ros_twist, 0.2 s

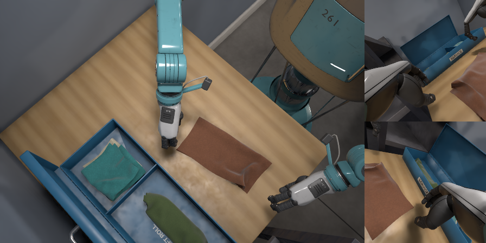R 529 -156 937, -10 6 -99, 88 48 -7, 37, tips 15 21 124, 21 73 126, 4 73 126. L 466 162 947, 33 -23 -91, -92 13 -37, 31, tips 15 -24 124, 21 -70 125, 4 -70 125. Base. Camera 682 9 1773, -22 -20 -96, -69 72 1

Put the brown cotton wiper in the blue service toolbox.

right_twist: {linear: {x: -0.039, y: 0.002, z: 0.049}, angular: {x: -0.05, y: -0.06, z: 0.35}}
right_gripper: {position: 0.040}
right_thumb: {thumb_x: -0.001, thumb_y: -0.010, thumb_z: 0.000}
right_index: {index_x: 0.000, index_y: 0.009, index_z: 0.000}
right_middle: {middle_x: 0.000, middle_y: 0.005, middle_z: 0.000}
left_twist: {linear: {x: -0.064, y: 0.053, z: 0.063}, angular: {x: 0.09, y: 0.12, z: -0.05}}
left_gripper: {position: 0.031}
left_thumb: {thumb_x: 0.000, thumb_y: 0.000, thumb_z: 0.000}
left_index: {index_x: 0.000, index_y: 0.000, index_z: 0.000}
left_middle: {middle_x: 0.000, middle_y: 0.000, middle_z: 0.000}
cmd_vel: {linear: {x: 0.000, y: 0.000}, angular: {z: 0.00}}
